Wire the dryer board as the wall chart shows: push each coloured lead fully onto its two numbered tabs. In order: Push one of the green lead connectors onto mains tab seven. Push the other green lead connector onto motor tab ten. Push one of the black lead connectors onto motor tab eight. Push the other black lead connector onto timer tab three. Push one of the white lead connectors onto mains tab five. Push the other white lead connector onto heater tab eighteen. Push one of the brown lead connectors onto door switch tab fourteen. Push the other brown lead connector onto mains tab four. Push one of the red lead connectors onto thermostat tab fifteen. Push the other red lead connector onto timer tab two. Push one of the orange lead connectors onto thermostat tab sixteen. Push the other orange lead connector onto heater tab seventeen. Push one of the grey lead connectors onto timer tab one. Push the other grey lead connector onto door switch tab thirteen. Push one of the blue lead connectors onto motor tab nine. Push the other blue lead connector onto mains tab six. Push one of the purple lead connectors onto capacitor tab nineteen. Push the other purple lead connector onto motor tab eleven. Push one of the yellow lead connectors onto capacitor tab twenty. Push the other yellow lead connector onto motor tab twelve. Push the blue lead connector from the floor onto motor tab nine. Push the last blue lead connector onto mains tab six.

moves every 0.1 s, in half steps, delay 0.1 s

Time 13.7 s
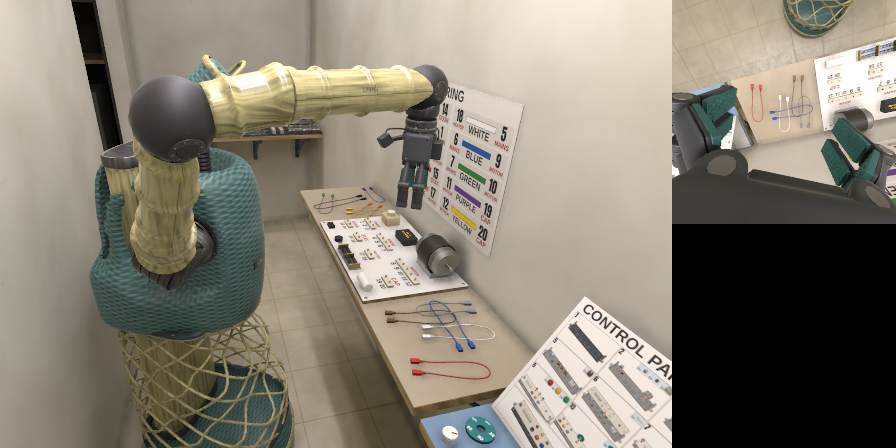C526 R551588466500600500527500596112e451534400

hold
R499498502
R499492502e500492500
R500482500e500482500
R500474500e500474500
R499466502e500466500
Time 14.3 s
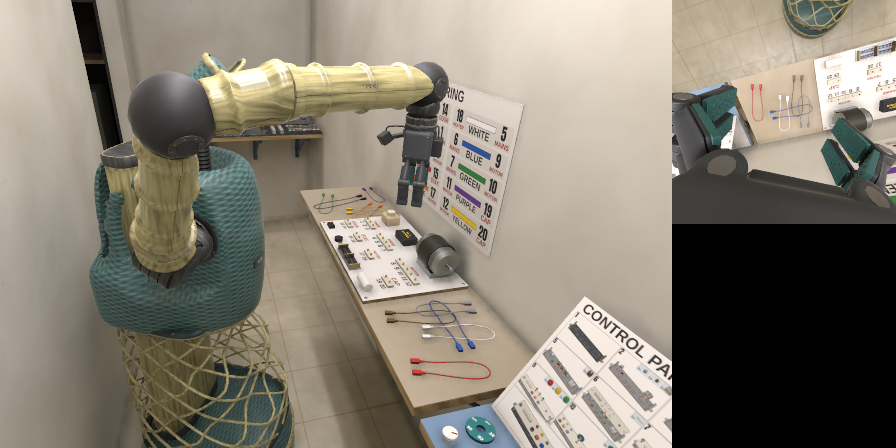C526 R551586466500600500527500596112e451532400

R499460502e500460500
R499452502e499456502
R500448500e499456502
R500450500e499456502
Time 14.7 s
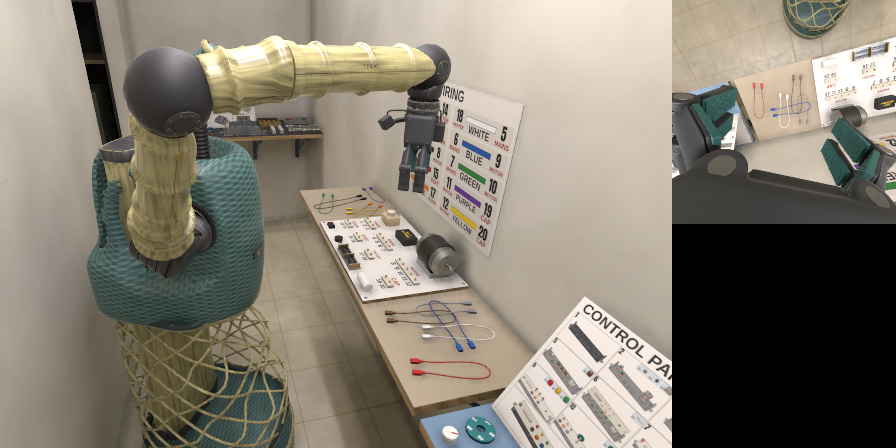C526 R551578466500600500527500596112e451524400

R500458500e500458500
R502460501e500458500
R501460503e500458500
R499458502e500458500
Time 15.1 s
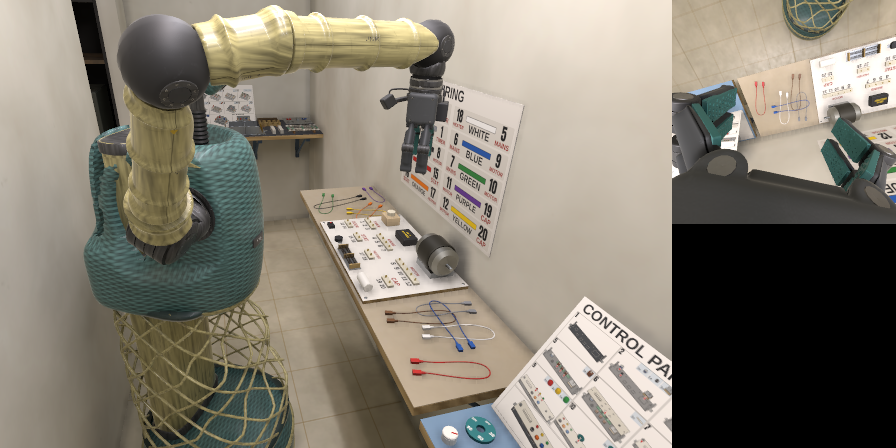C526 R551568466500600500527500596112e451514400

R499456502e500458500
R500458500e500458500
R500458500e500458500
R500458500e500458500
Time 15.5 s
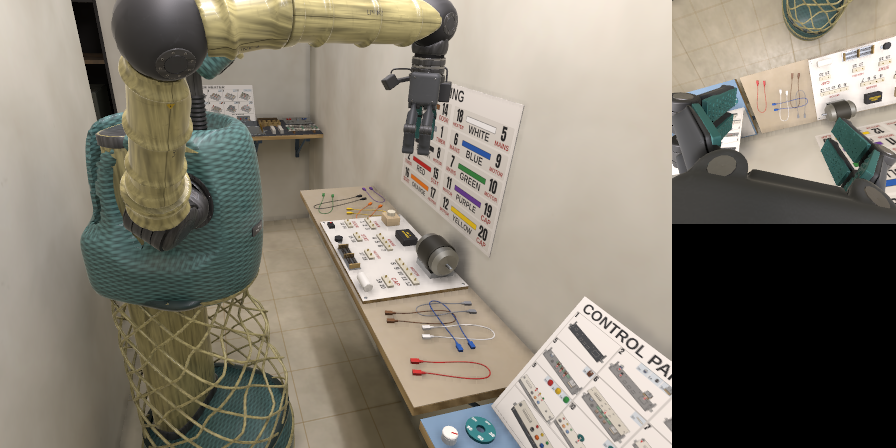C526 R551558466500600500527500596112e451505400

R499456502e500458500
R499458502e500458500
R500456500e500458500
R500460500e500460500
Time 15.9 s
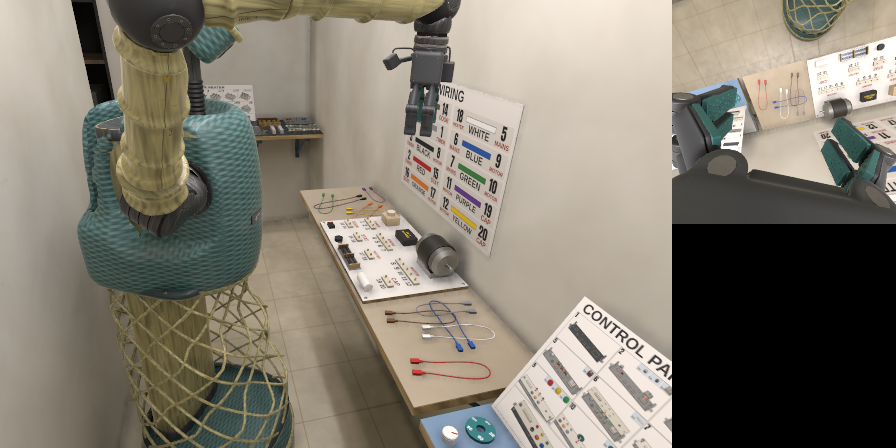C526 R551549466500600500527500596112e451496400

R499462502e500460500
R499460502e500460500
R499460502e500460500
R500460500e500460500
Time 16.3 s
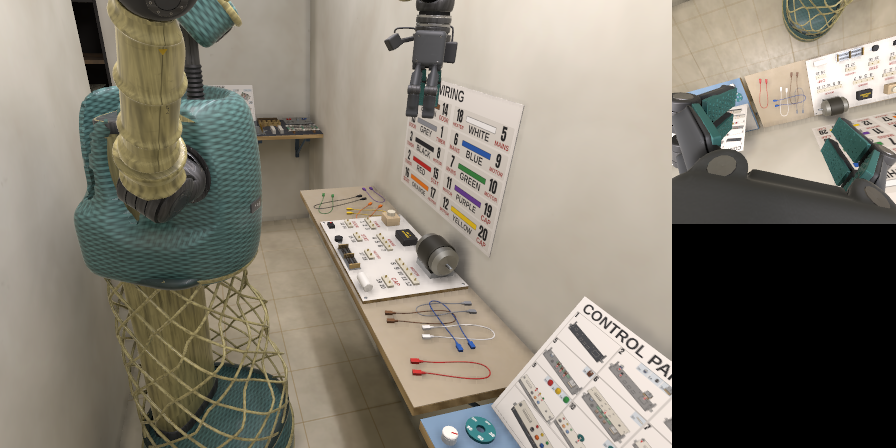C526 R551540466500600500527500596112e451487400

R500458500e500458500
R502456501e500458500
R501460503e500460500
R499460502e500460500
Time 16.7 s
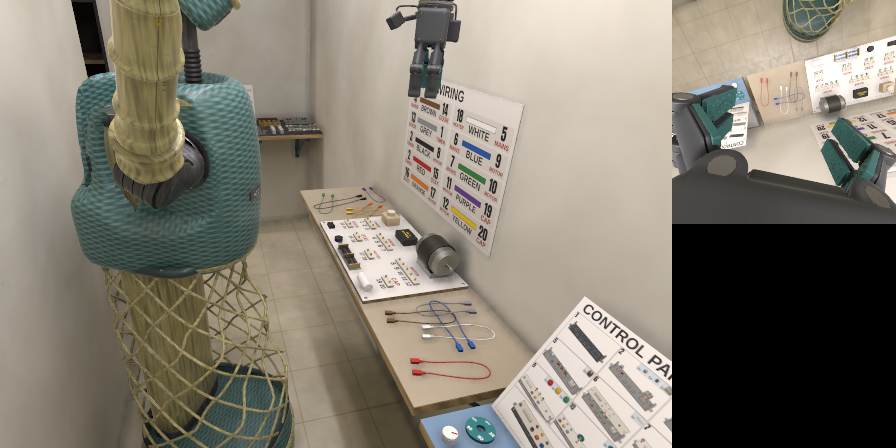C526 R551531466500600500527500596112e451478400

R499460502e500460500
R500462500e500460500
R500460500e500460500
R499462502e501460498
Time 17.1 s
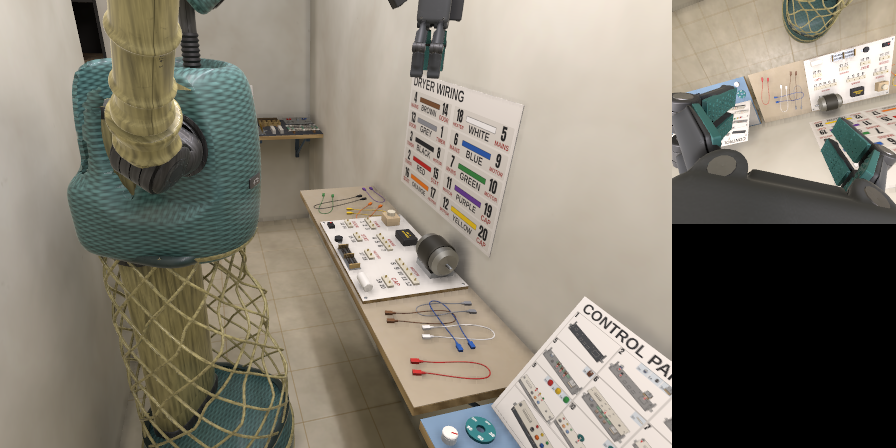C526 R551523466500600500527500596112e451470400

R499468502e502462496
R499476502e502468496
R500486500e501482498
hold
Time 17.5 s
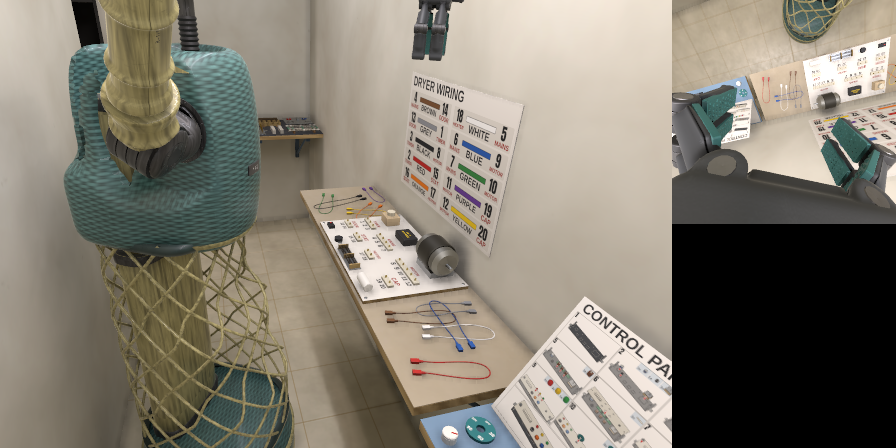C526 R551516466500600500527500596112e451461400

hold
hold
hold
hold
R499498506
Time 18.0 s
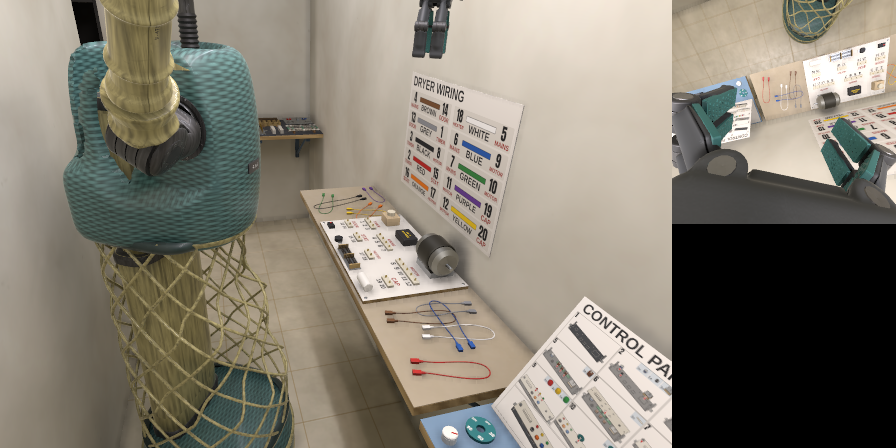C526 R551515466500600500527500596112e451461399

R501500513503498499500
R500502526507494499500
R499504539509490499500e506498507
R498504549512488498500e506494511
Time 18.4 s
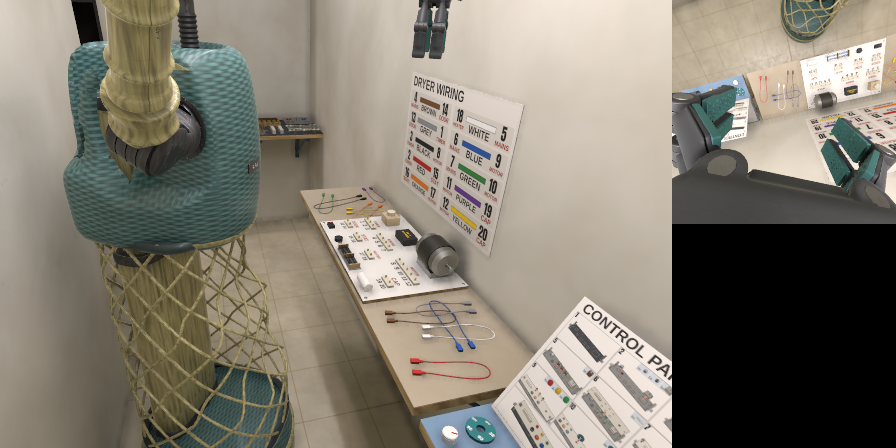C526 R551516469500600502525498597112e452461400

R497504564516486498500e509496510
R495506578519484497500e512498512
R493506588521480496500e513496514
R488504599526478496500e515496515
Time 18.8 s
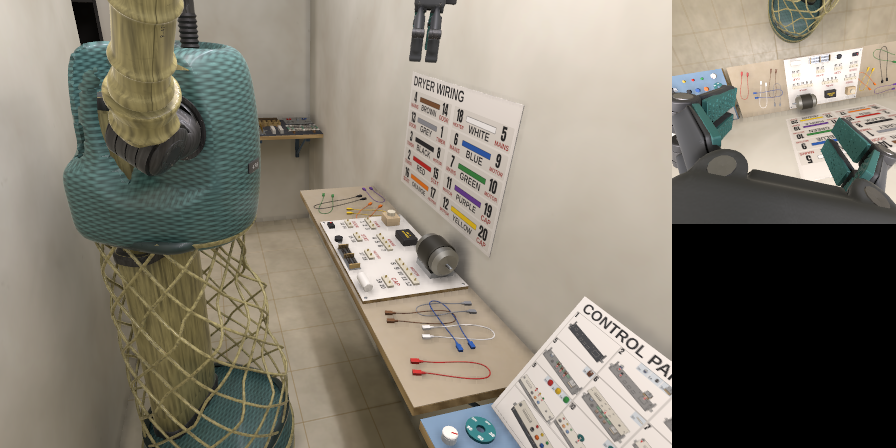C526 R551517482501599513515487598112e454460403

R484502608528478495500e515496515
R479502619531478494500e518498519
R476498627533476494500e520498519
R472494632537476494500e524498521
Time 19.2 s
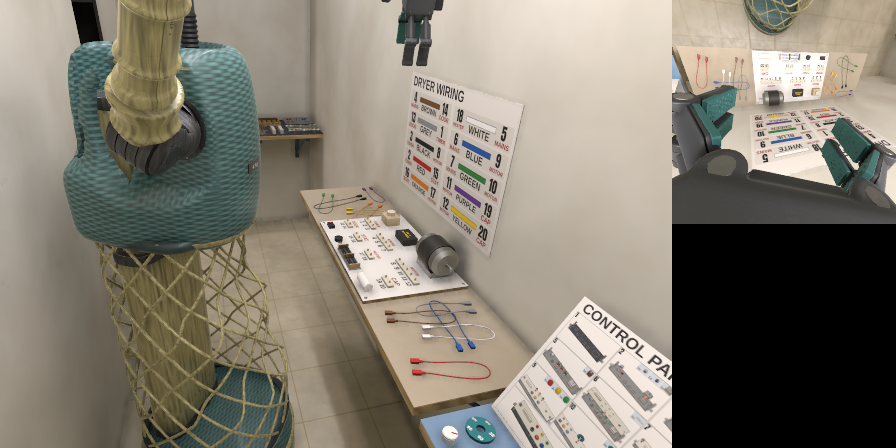C526 R548518505501595532498468595112e458459407

R468492636540478493500e524498521
R462488638540482493500e525500524
R458484639540484493500e527500524
R455480640543484492500e528500527
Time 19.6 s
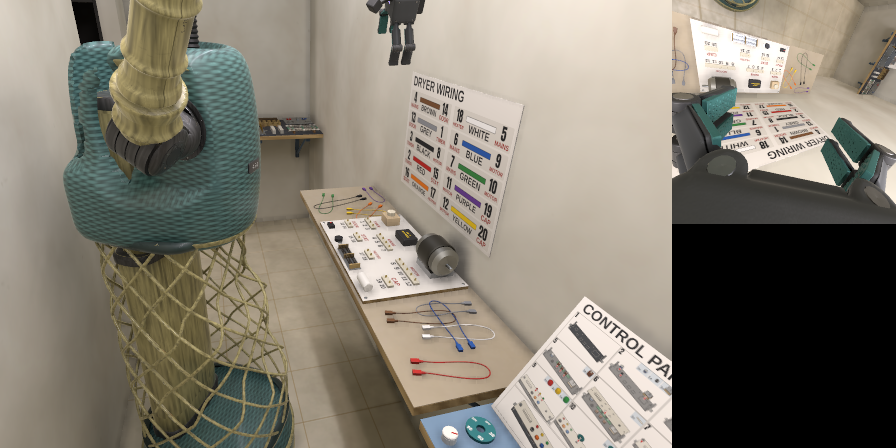C526 R541516534498583556481445581112e463457413

R455480635543488492500e529502528
R455478631543492492500e531504529
R455478624540498493500e531504529
R458478617538502492500e532504531
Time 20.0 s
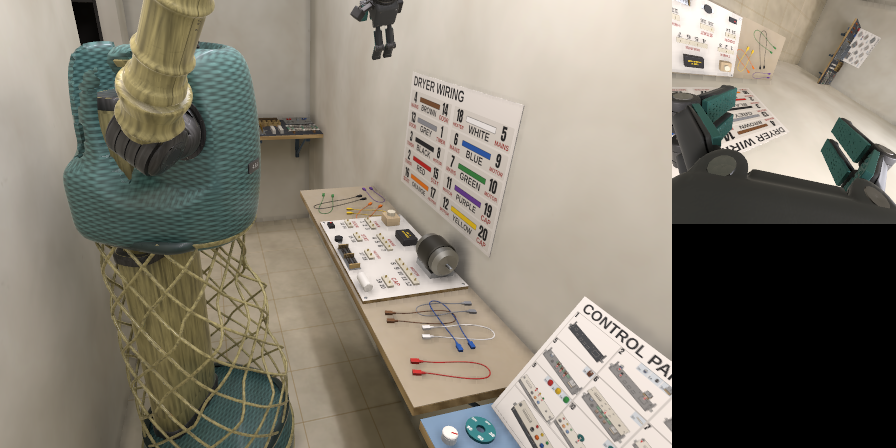C526 R532512564496564577471426560112e468457420

R465478607536506492500e530504530
R472476597534512493500e530506530
R482476584529518493500e529506530
R489478571523522492500e528506527
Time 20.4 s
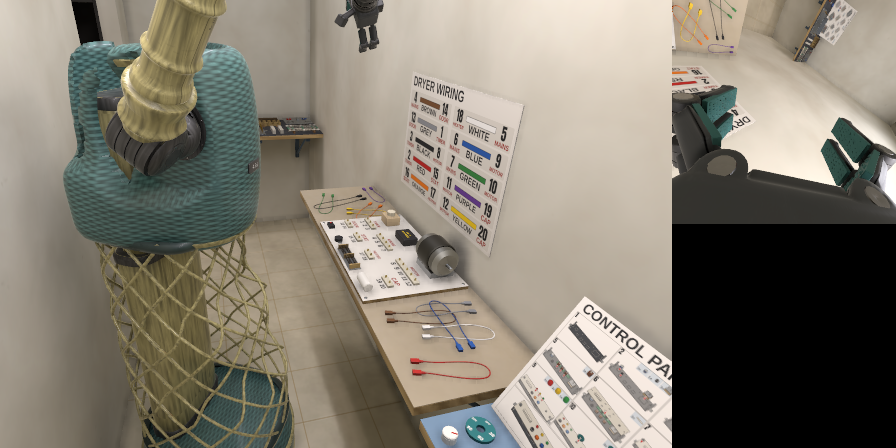C526 R524507587503543590468415541112e474456428

R496484561518526493500e527508529
R499494552512528492500e527508529
R501506539505530493500e527508529
R501512529500532496500e525506528
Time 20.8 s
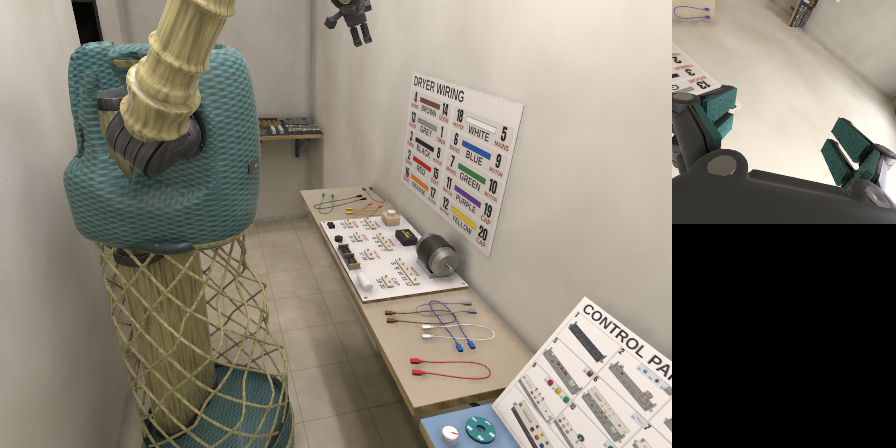C526 R523504601521530593470411536112e479457436

R500520520493532497500e522506529
R502524510487532499500e519506528
R503526499483530499500e514502528
R500526489478528499500e510500526
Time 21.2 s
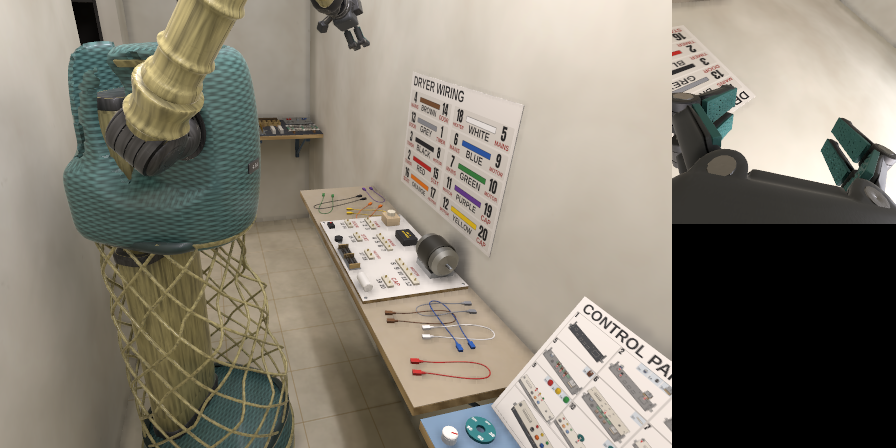C526 R524508606543534584478414546112e483458442

R493532482473528502500e509500525
R486536477468526504500e508500527
R480538472465522505500e506498527
R472540468465516507500e505496524
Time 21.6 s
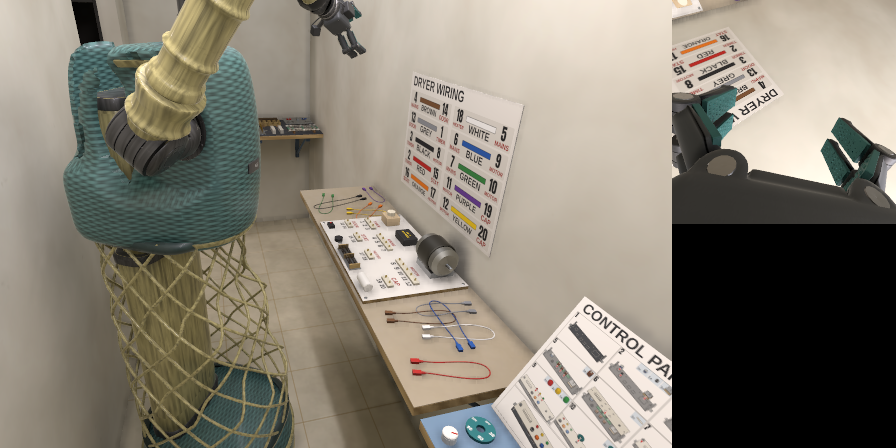C526 R522515602557549566490425565112e485458447

R465540465463514510500e505498524
R460536461461512509500e503500523
R456534461460508511500e503500523
R453530462462504512500e504498521
